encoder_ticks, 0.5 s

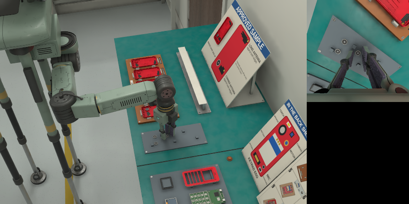R joints 94 99 -83 95 -81 96 -124, 591 -383 27, 0 0 -100, 82 58 0, 24. Torso joints 549. Base. Camera 423 -1399 1203, 9 71 -70, 98 -17 -5
3123,3170,1108,3126,1129,3146,640,24,549,0,0,2048

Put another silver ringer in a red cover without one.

3124,3165,1103,3129,1124,3141,641,9,549,0,0,2048
